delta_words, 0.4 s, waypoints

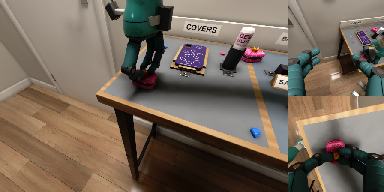R 1 167 240, 0 100 0, 52 0 86, 12, tips 0 -16 130, 12 13 131, -12 12 131. L -235 -54 307, 51 64 58, 75 -1 -66, 75, tips 0 46 146, 12 -45 147, -12 -45 147. Base. Head -6 45. Camera 194, 0 70 71, 100 0 0

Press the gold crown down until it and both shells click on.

R right 0 open 12t500496500i500506500m500507500 L right 1 open 1t500500500i500500500m500500500 B500500500 E501500
